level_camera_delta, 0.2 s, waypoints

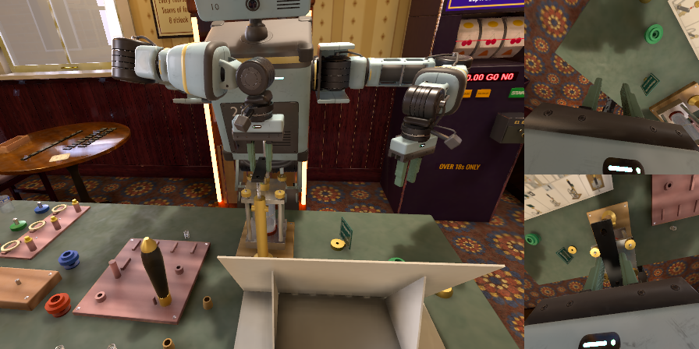R -16 304 611, 0 100 0, -99 0 13, 27. L 366 385 658, 0 100 0, -90 0 -43, 34. Base. Camera 1346, -2 47 88, 100 5 0

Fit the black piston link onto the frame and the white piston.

R500508500500500500473 B500500500
